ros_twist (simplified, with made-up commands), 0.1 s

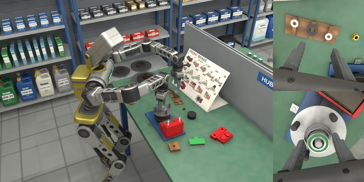R 451 -89 131, 0 0 -100, -26 -97 0, 53. L 540 149 132, 0 0 -100, 34 -94 0, 52. Base. Camera 508 -1359 1149, -14 80 -58, 99 13 -5

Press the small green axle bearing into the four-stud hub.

right_twist: {linear: {x: 0.000, y: 0.000, z: 0.000}, angular: {x: 0.00, y: 0.00, z: 0.00}}
right_gripper: {position: 0.053}
left_twist: {linear: {x: 0.000, y: 0.000, z: 0.000}, angular: {x: 0.00, y: 0.00, z: 0.00}}
left_gripper: {position: 0.052}
cmd_vel: {linear: {x: 0.000, y: 0.000}, angular: {z: 0.00}}
